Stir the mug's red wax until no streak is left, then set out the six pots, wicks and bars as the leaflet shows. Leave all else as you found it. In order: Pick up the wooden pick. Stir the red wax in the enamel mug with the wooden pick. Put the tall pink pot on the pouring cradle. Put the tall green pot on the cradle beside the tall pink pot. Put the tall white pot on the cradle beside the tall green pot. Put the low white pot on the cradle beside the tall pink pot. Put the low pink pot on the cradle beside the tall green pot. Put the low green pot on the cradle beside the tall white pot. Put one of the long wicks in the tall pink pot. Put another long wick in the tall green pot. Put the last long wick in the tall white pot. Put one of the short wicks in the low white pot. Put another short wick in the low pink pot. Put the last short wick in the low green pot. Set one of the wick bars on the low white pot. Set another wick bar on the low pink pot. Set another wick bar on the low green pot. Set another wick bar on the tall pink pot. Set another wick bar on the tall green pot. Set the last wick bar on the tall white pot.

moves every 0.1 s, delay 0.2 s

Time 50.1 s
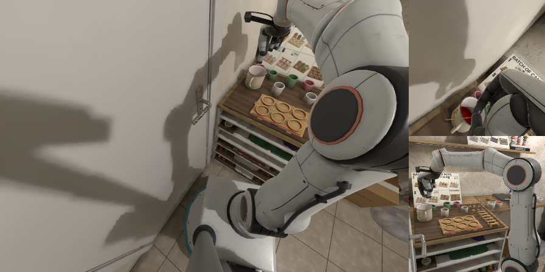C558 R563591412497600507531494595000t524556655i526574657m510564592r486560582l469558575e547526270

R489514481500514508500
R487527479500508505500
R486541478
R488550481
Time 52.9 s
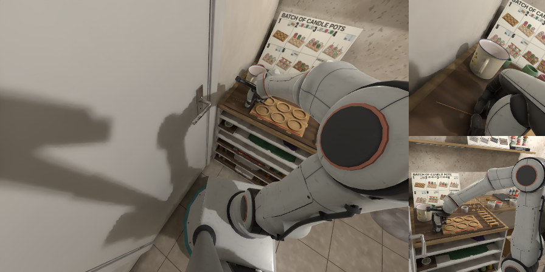C558 R563640393485598510551499586000t524551655i526583657m509560601r486560590l469557581e547526267

Rt500499501r500499502l501499502
R501498499i500499500m500501502r500499502
R501488499i500499500m500501502
R503476498t500501500r500499502l501499501
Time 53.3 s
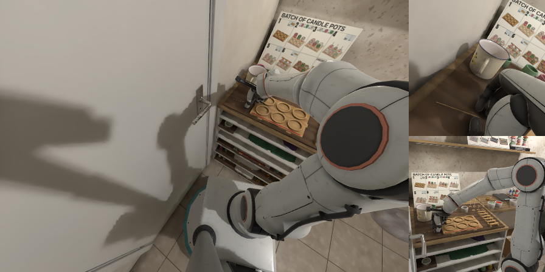C558 R563640392485598510551499586004t524548655i525585657m509561604r486558592l470556583e547526267

R507468496499501498500r500499501
R512467493497502496500
R517464490496502494500
R521461488495503493500
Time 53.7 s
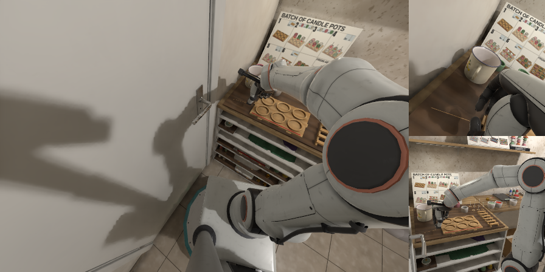C558 R566628391488599509553499585003t524548655i525585657m509561605r486557594l470555585e546525260

R523459487495503492500
R522462488495503493500
R514477492496502495500
R506491497
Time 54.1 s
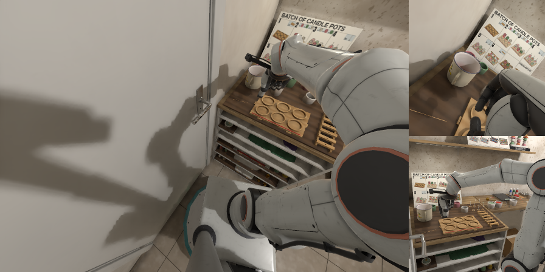C558 R575612385498600503557498582003t524549655i525585657m509561605r486557594l470555585e545525254

hold
hold
hold
hold
